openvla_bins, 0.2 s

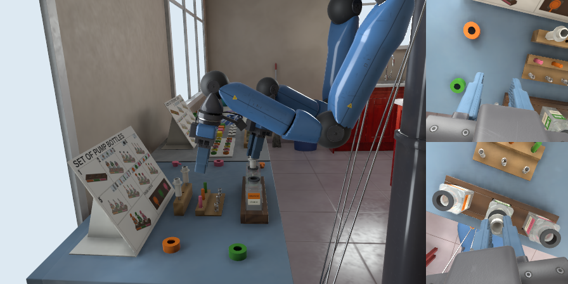R 137 40 1092, -19 97 15, -40 -22 89, 19. L -31 65 892, -16 95 28, 11 -26 96, 40. Base. Camera 499, -5 -97 -26

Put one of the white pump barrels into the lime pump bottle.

128 132 129 128 128 128 24 128 128 128 128 128 128 109 128 128 128
